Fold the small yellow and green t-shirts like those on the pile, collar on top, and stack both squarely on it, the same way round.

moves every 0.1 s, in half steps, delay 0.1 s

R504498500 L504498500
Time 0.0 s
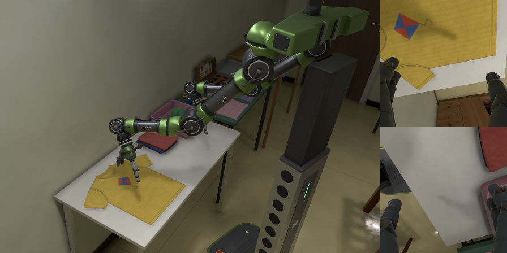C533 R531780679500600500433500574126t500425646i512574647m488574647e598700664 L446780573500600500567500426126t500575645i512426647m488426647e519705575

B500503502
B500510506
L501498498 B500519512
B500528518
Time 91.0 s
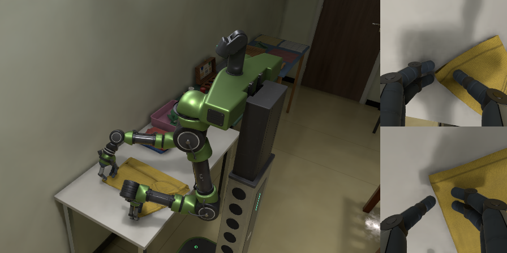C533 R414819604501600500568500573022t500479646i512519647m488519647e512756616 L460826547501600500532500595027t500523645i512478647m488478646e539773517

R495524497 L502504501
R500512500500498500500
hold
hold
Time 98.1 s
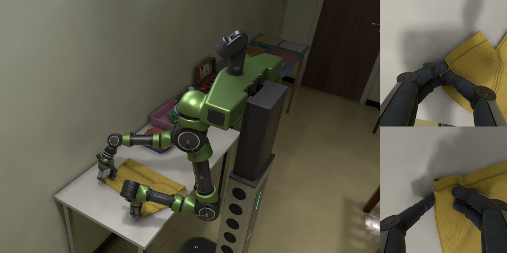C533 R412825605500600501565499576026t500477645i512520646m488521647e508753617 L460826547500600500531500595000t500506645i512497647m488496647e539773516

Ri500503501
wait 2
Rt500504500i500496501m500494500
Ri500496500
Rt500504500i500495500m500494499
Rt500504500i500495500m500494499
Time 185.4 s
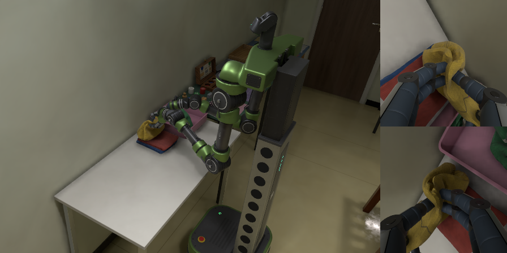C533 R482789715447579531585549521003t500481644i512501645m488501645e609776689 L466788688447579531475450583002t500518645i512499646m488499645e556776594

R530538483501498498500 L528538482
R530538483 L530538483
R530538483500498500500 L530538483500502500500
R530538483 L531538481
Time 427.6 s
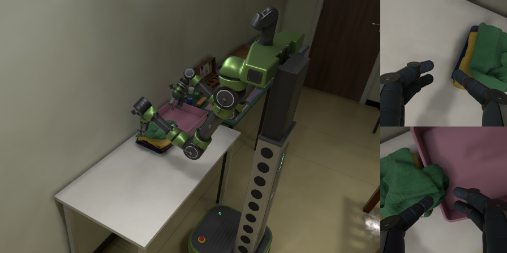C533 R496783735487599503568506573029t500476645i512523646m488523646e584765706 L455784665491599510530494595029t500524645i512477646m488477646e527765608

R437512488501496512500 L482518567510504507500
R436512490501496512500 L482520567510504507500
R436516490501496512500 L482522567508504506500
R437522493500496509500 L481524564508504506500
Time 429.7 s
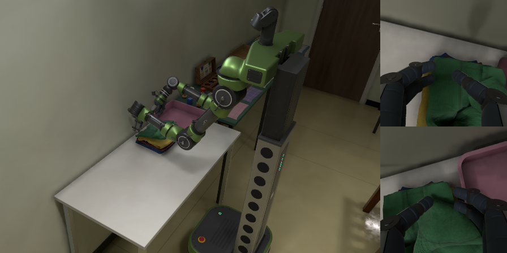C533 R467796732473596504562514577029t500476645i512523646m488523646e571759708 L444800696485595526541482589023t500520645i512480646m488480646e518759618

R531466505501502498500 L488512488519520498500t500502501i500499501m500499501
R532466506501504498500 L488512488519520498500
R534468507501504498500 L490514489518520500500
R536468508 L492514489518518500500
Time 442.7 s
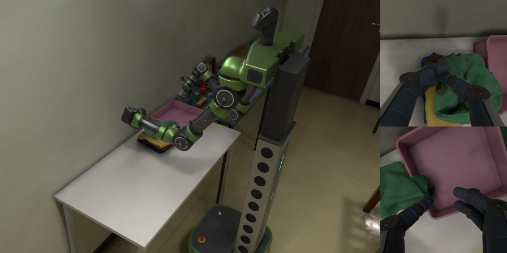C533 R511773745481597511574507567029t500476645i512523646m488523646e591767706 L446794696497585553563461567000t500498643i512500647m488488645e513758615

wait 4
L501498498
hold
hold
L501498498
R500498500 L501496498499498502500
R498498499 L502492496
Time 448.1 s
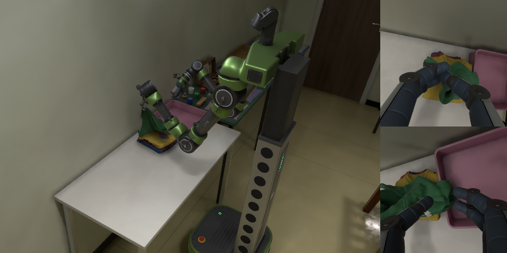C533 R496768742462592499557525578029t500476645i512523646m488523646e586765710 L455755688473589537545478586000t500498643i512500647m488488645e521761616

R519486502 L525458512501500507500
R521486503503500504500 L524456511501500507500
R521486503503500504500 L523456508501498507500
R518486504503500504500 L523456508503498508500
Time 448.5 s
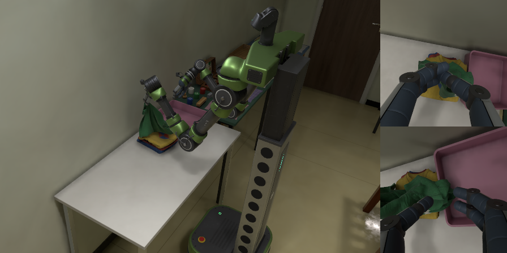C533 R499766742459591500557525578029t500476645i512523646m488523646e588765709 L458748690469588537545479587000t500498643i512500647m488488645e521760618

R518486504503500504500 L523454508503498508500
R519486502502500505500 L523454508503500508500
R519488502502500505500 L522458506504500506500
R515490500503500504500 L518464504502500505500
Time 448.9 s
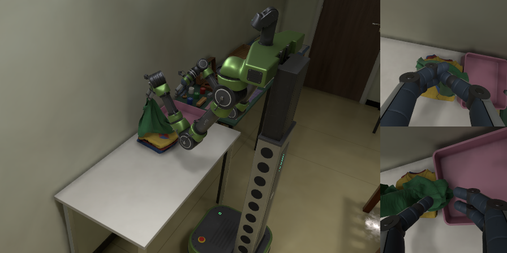C533 R502763743457590501556526579029t500476645i512523646m488523646e589766709 L462740692465585538546480587000t500498643i512500647m488488645e520760620

R513490501503500504500 L514470502502498505500
L511476501
R506496501
L505492498
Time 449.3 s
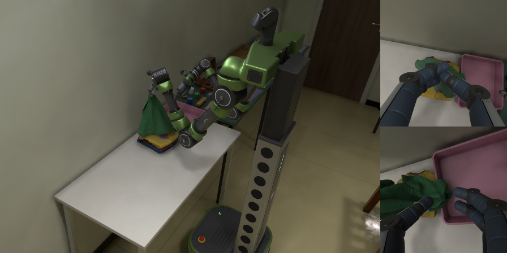C533 R504762744455589502555526579029t500476645i512523646m488523646e591766709 L464735693462584539546480587000t500498643i512500647m488488645e520759622

hold
L503498499
hold
hold
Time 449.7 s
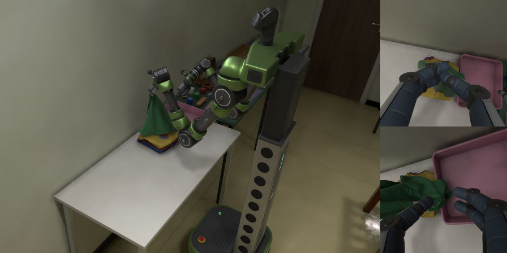C533 R504762744455589502555526579029t500476645i512523646m488523646e591766709 L464734693462584539545480587000t500498643i512500647m488488645e520759623

L501498498
R501494498 L501494498
R501484498e497484501 L501484498e499484502
R501470498e497470501 L501470498e500470500
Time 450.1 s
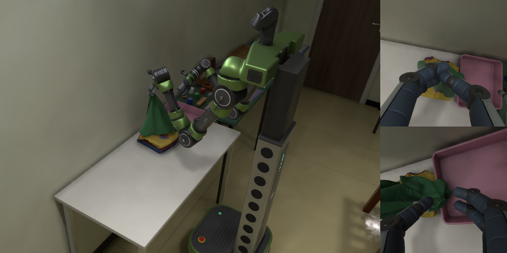C533 R504762744455589502555526579029t500476645i512523646m488523646e591766709 L464734693462584539545480587000t500498643i512500647m488488645e520758623

R501456498e500456500 L502456496e500456500
R504444497e496448503 L504444497e497448501
R504434497e493444506 L504434497e493442506
R501434498e493444506 L501436498e493442506
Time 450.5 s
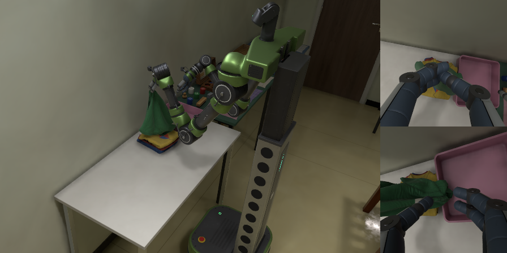C533 R504756744455589502555526579029t500476645i512523646m488523646e591760709 L464728693462584539545480587000t500498643i512500647m488488645e520752623

R501440498e496446505 L501440498e496444503
R501444498e497446501 L501446498e497446501
R501446498e497446501 L502444496e499446502
R501448498e500446500 L504446497e500446500
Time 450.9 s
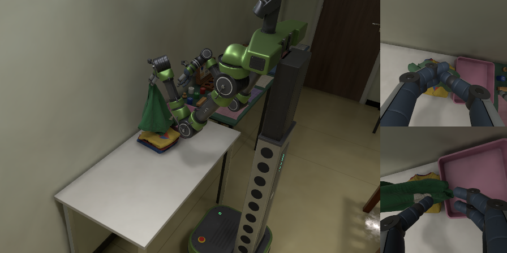C533 R504745744455589502555526579029t500476645i512523646m488523646e590751709 L464718693462584539545480587000t500498643i512500647m488488645e519743623

R503446499e499446502 L504446497e500446500
R504444497e499446502 L503446499e500446500
R504446497e499446502 L501448498e500446500
R501446498e499446502 L501446498e500446500
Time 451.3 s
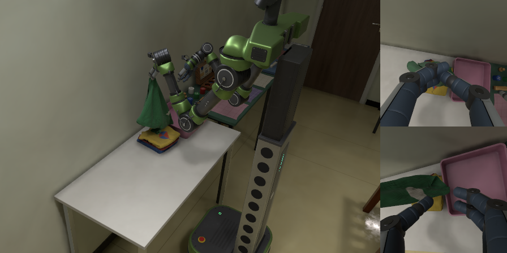C533 R504736744455589502555526579029t500476645i512523646m488523646e590742709 L464709693462584539545480587000t500498643i512500647m488488645e519734623

R501448498e499446502 L502446496e500446500
R501444498e497446501 L502444496e499446502
R501446498e497446501 L504446497e500446500
R501444498e497446501 L503444499e499446502
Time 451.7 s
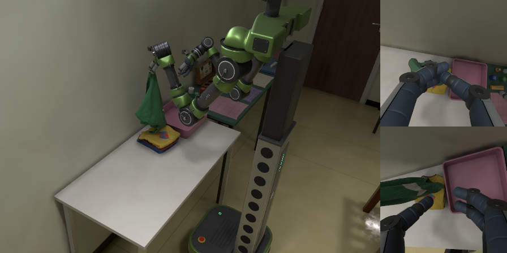C533 R504727744455589502555526579029t500476645i512523646m488523646e590733709 L464700693462584539545480587000t500498643i512500647m488488645e519725623

R503446499e499446502 L503446499e500446500
R504446497e499446502 L501446498e500446500
R504452497e501446498 L501452498e503448499
R502460496e504450495 L502460496e507454494
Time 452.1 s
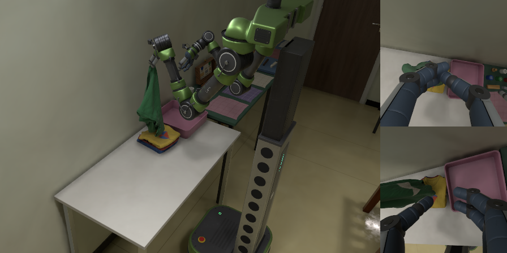C533 R504718744455589502555526579029t500476645i512523646m488523646e590724709 L464691693462584539545480587000t500498643i512500647m488488645e519716623

R501474498e504464497 L502474496e506468496
hold
hold
hold
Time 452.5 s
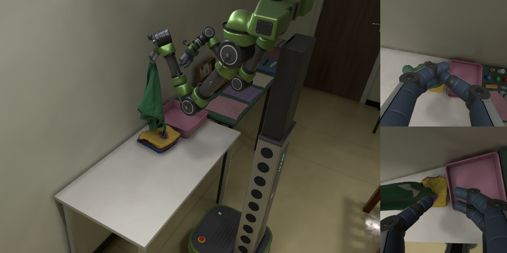C533 R504713744455589502555526579029t500476645i512523646m488523646e591718709 L464686693462584539545481587000t500498643i512500647m488488645e520710622

hold
L503496499
hold
hold
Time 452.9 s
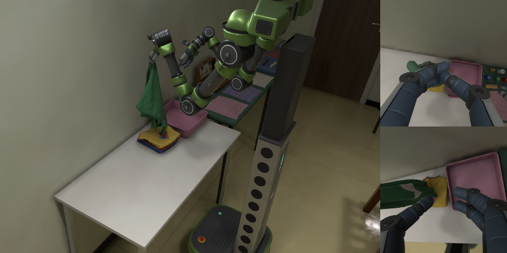C533 R504713744455589502555526579029t500476645i512523646m488523646e591718709 L464686693462584539545480587000t500498643i512500647m488488645e520710622

hold
hold
hold
hold
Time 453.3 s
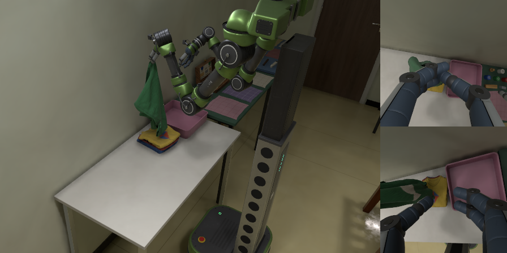C533 R504713744455589502555526579029t500476645i512523646m488523646e591718709 L464686693462584539545480587000t500498643i512500647m488488645e520710622

hold
hold
hold
hold
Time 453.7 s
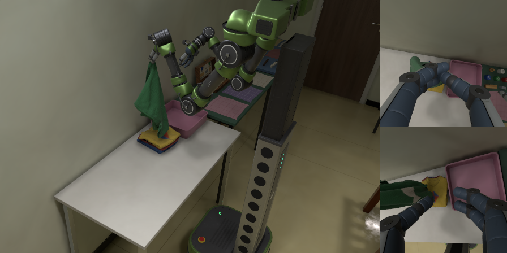C533 R504713744455589502555526579029t500476645i512523646m488523646e591718709 L464686693462584539545480587000t500498643i512500647m488488645e520710622

hold
hold
hold
hold
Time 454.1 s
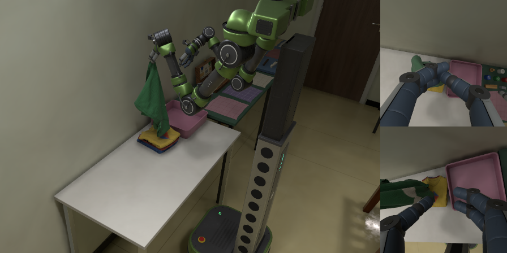C533 R504713744455589502555526579029t500476645i512523646m488523646e591718709 L464686693462584539545480587000t500498643i512500647m488488645e520710623

hold
hold
hold
hold
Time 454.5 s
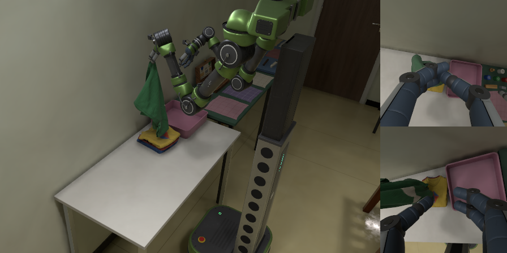C533 R504713744455589502555526579029t500476645i512523646m488523646e591718709 L464686693462584539545480587000t500498643i512500647m488488645e520710623

hold
hold
hold
hold
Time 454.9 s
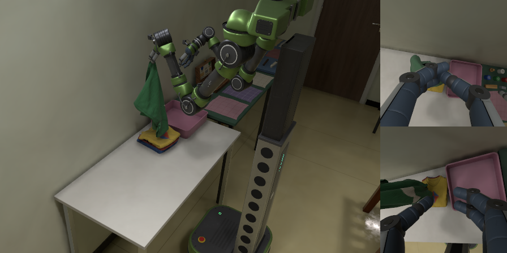C533 R504713744455589502555526579029t500476645i512523646m488523646e591718709 L464686693462584539545480587000t500498643i512500647m488488645e520710623

hold
hold
hold
hold
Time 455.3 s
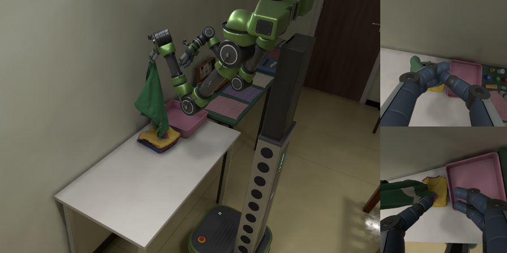C533 R504713744455589502555526579029t500476645i512523646m488523646e591718709 L464686693462584539545480587000t500498643i512500647m488488645e520710623

hold
hold
hold
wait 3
B500501500
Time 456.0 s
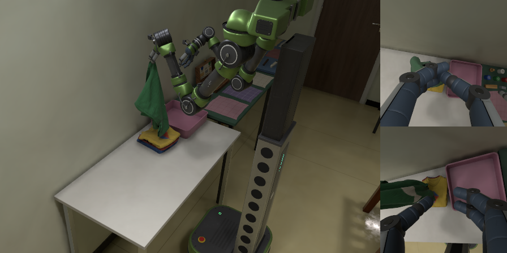C533 R504713744455589502555526579029t500476645i512523646m488523646e591718709 L464686693462584539545480587000t500498643i512500647m488488645e520710623

B500507500
B500518500
B500530501
B500541501
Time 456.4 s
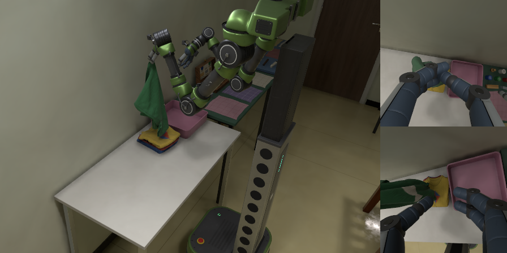C533 R502714741455589502555527579029t500476645i512523646m488523646e589718706 L463686690461584538546481587000t500498643i512500647m488488645e518710619

B500551501
B500557501
B500558501
B500557501
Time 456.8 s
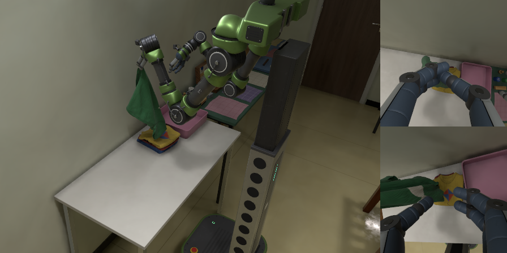C533 R489713719455589502555526579029t500476645i512523646m488523646e578718687 L449686668462584539545480587000t500498643i512500647m488488645e507710601

B500552501
B500545501
B500535501
L506498505499500502500 B500523501
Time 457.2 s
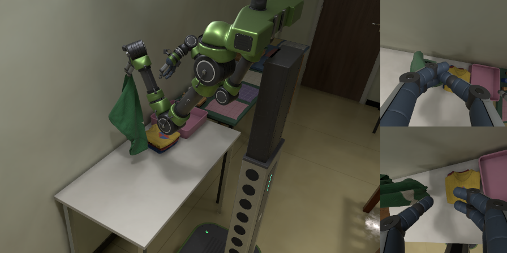C533 R477713699455589502555525580029t500476645i512523646m488523646e566718667 L438686648462584539545480587000t500498643i512500647m488488645e496710581

B500510500
hold
hold
hold
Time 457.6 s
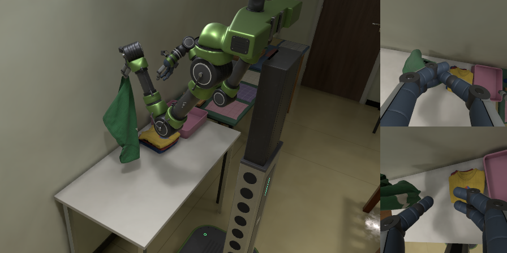C533 R475713696455589502555526580029t500476645i512523646m488523646e563718662 L436686645461584539545481587000t500498643i512500647m488488645e493710575

hold
hold
hold
hold
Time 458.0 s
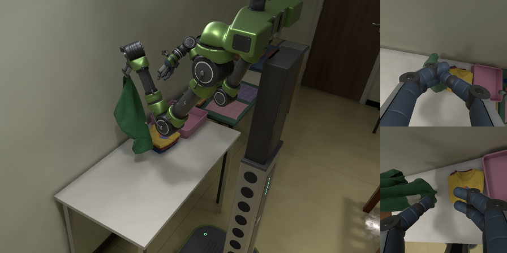C533 R476713697455589502555526580029t500476645i512523646m488523646e563718662 L437686646461584538545481587000t500498643i512500647m488488645e493710575

hold
hold
hold
hold
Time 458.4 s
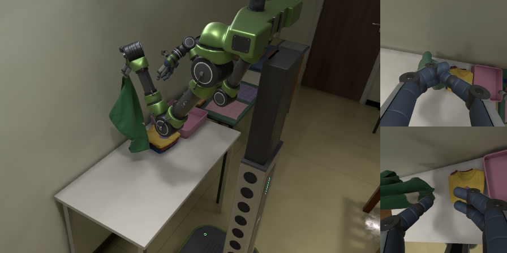C533 R476713696455589502555526580029t500476645i512523646m488523646e563718662 L436686645461584539545481587000t500498643i512500647m488488645e493710575

R502504496 L502504496
R500514496e497516501 L500514496e497516501
R502528496e496530503 L502528496e497530501
R501542498e496544503 L502542496e496544503
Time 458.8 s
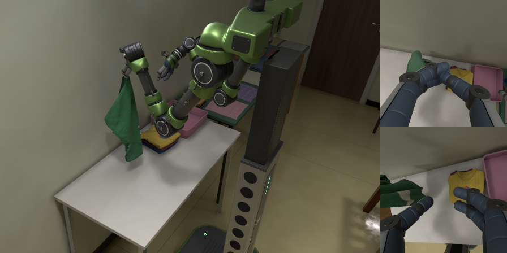C533 R476715696455589502555526580029t500476645i512523646m488523646e563718662 L436687645461584539545481587000t500498643i512500647m488488645e493711575

R503552499e500550500 L503552499e500552500
R503562499e501554498 L503562499e504556495
R503562499e504554497 L503562499e504558495
R502558496e501554498 L502558496e504554497
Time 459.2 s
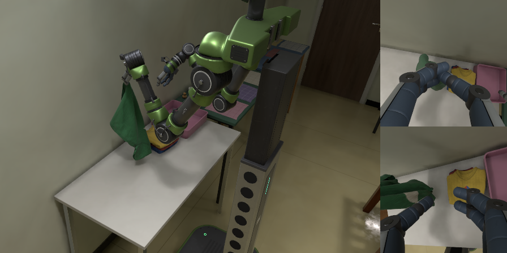C533 R476724697455589502555526580029t500476645i512523646m488523646e563726662 L436697645461584539545481587000t500498643i512500647m488488645e493719575

R502550496e497552501 L502550496e497552501
R502550496e496552503 L502550496e497552501
R501552498e496552503 L501552498e497552501
R501554498e499552502 L503554499e500554500
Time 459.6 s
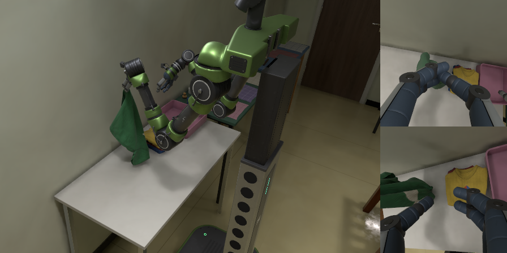C533 R476733696455589502555526580029t500476645i512523646m488523646e564735661 L436706645461584539545481587000t500498643i512500647m488488645e493728574

R503552499e497552501 L503552499e497552501
R503550499e497552501 L504550497e497552501
R503550499e497552501 L502550496e497552501
R501550498e497552501 L502550496e497552501
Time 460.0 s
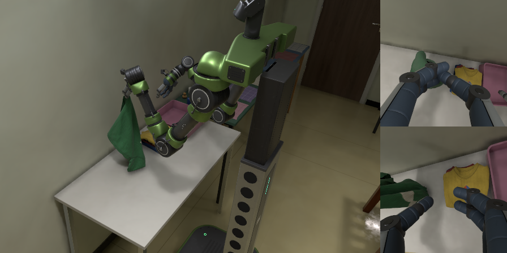C533 R476743696455589502555526580029t500476645i512523646m488523646e564744661 L436715645461584539545481587000t500498643i512500647m488488645e494737574

R501550498e496552503 L501550498e497552501
R501552498e497552501 L501550498e497552501
R501550498e497552501 L503550499e497552501
R503552499e499552502 L503552499e499552502
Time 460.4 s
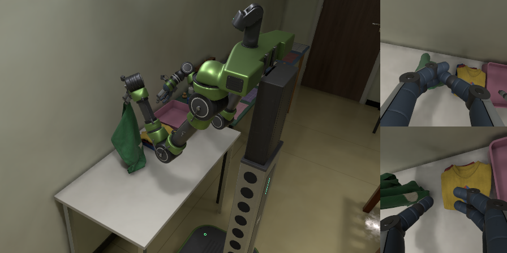C533 R476751696455589502555526580029t500476645i512523646m488523646e564753661 L436724645461584539545481587000t500498643i512500647m488488645e493746574

R503550499e497552501 L503552499e499552502
R503546499e496552503 L501546498e496550503
R501536498e493548506 L501536498e490544507
R501522498e493532506 L502522496e491530505
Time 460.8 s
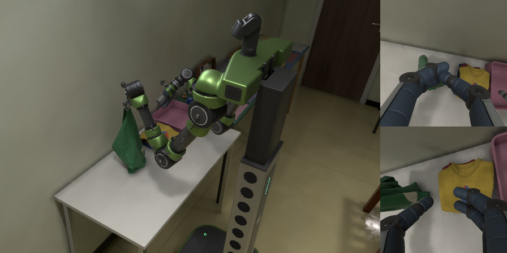C533 R476760697455589502555526580029t500476645i512523646m488523646e564762661 L436732645461584539545481587000t500498643i512500647m488488645e493755575

hold
hold
hold
hold
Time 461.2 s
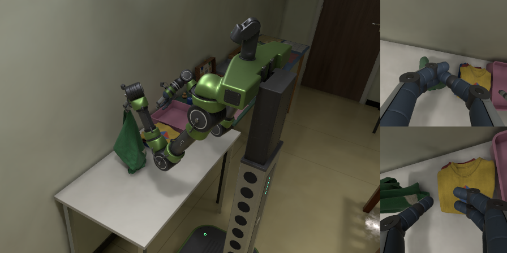C533 R476762697455589502555526580029t500476645i512523646m488523646e563766662 L436734645461584539545481587000t500498643i512500647m488488645e492759575

hold
L503504495
L503510488499500497500
L507520477498500495500
